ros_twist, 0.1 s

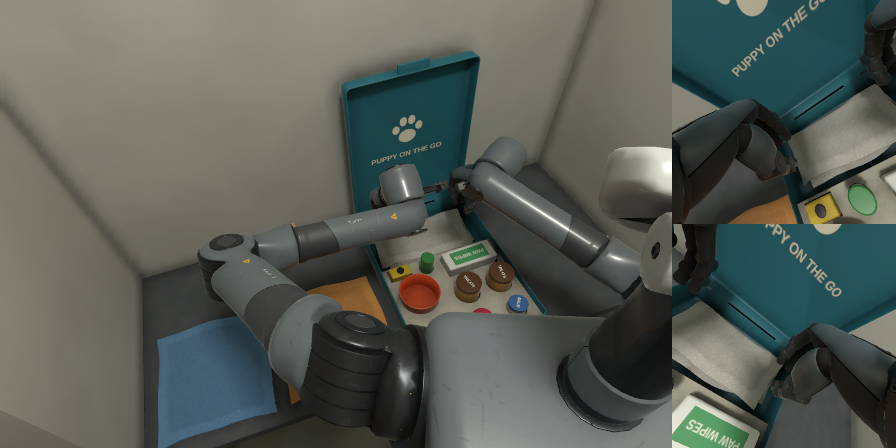R 641 4 133, -10 -6 -99, 91 40 -12, 26, tips 17 25 124, 25 68 124, 6 68 125, -13 40 66. L 576 173 140, -10 -7 -99, -91 -41 12, 26, tips 17 -25 123, 25 -68 124, 6 -68 125, -13 -40 66. Base. Camera -96 179 930, 64 13 -76, 9 -99 -9

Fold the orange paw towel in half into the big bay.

right_twist: {linear: {x: -0.110, y: -0.048, z: 0.054}, angular: {x: 0.16, y: -0.18, z: 0.02}}
right_gripper: {position: 0.026}
right_thumb: {thumb_x: 0.000, thumb_y: 0.000, thumb_z: 0.000}
right_index: {index_x: 0.000, index_y: 0.000, index_z: 0.000}
right_middle: {middle_x: 0.000, middle_y: 0.000, middle_z: 0.000}
right_ring: {ring_x: 0.000, ring_y: 0.000, ring_z: 0.000}
left_twist: {linear: {x: -0.109, y: -0.046, z: 0.062}, angular: {x: 0.09, y: -0.12, z: 0.01}}
left_gripper: {position: 0.026}
left_thumb: {thumb_x: 0.000, thumb_y: 0.000, thumb_z: 0.000}
left_index: {index_x: 0.000, index_y: 0.000, index_z: 0.000}
left_middle: {middle_x: 0.000, middle_y: 0.000, middle_z: 0.000}
left_ring: {ring_x: 0.000, ring_y: 0.000, ring_z: 0.000}
cmd_vel: {linear: {x: 0.000, y: 0.000}, angular: {z: 0.00}}
